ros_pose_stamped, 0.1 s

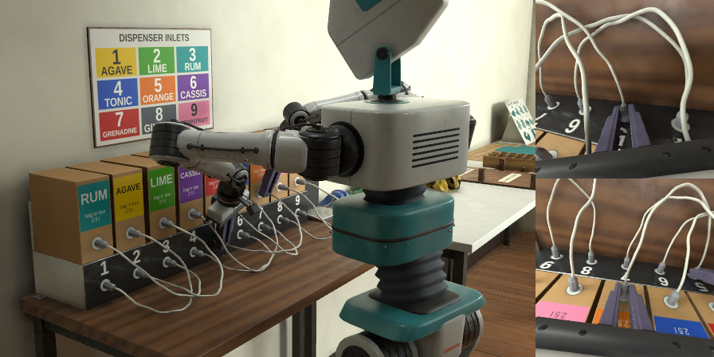R 580 -80 1007, 41 9 -91, -21 98 0, 16. L 538 117 901, 48 -21 -85, -21 92 -34, 17. Base. Camera -873 1179 1451, 74 -64 -21, -66 -75 -1
right_pose: {position: {x: 0.5803, y: -0.0799, z: 1.0068}, orientation: {x: -0.105, y: 0.971, z: 0.024, w: 0.215}}
right_gripper: {position: 0.0155}
left_pose: {position: {x: 0.5377, y: 0.1170, z: 0.9011}, orientation: {x: -0.145, y: 0.952, z: -0.144, w: 0.228}}
left_gripper: {position: 0.0165}
base: {forward: 0.0000, left: 0.0000, turn_left: 0.000}

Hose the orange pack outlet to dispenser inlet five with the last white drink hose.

right_pose: {position: {x: 0.5790, y: -0.0800, z: 1.0068}, orientation: {x: -0.105, y: 0.971, z: 0.024, w: 0.215}}
right_gripper: {position: 0.0295}
left_pose: {position: {x: 0.5365, y: 0.1169, z: 0.9011}, orientation: {x: -0.145, y: 0.952, z: -0.145, w: 0.228}}
left_gripper: {position: 0.0278}
